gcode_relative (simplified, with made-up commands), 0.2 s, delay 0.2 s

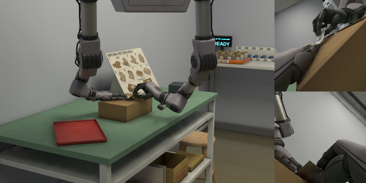R 425 -78 958, 69 62 -37, 28 25 93, 0, tips 15 40 123, 21 55 126, 5 55 125, -12 43 56, -28 41 51. L 460 41 873, 15 -40 -90, -30 85 -43, 30, tips 55 -105 74, 30 -145 95, 5 -155 100, -20 -146 96, -44 -122 86. Base. Camera -1433 476 1379, 94 -28 -21, -29 -96 0

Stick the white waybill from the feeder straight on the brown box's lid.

T1 G91 G1 X0.0 Y0.0 Z0.0 A0.0 B0.0 C0.0 S31.9
T1 M100 (thumb) 0.3 -6.1 -0.7
T1 M100 (index) 0.2 1.3 0.0
T1 M100 (middle) 0.0 1.1 0.0
T1 M100 (ring) 0.1 -0.9 2.7
T1 M100 (little) -0.7 -1.2 2.1
T2 G91 G1 X0.0 Y0.0 Z0.0 A0.0 B0.0 C0.0 S15.3
T2 M100 (thumb) -0.4 -0.8 1.0
